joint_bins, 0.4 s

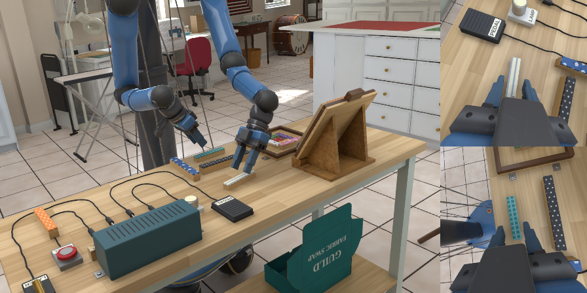R joints 14 -23 127 33 -103 -83, 310 -151 76, 12 52 -84, 97 -22 0, 41. L joints -31 37 48 34 -70 -71, 547 -204 51, -5 -58 -81, -100 8 0, 41. Torso joints 706. Camera 1307 -1098 585, -64 68 -36, 74 66 -8

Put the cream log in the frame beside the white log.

128 128 128 128 128 128 111 124 140 96 132 147 119 111 128
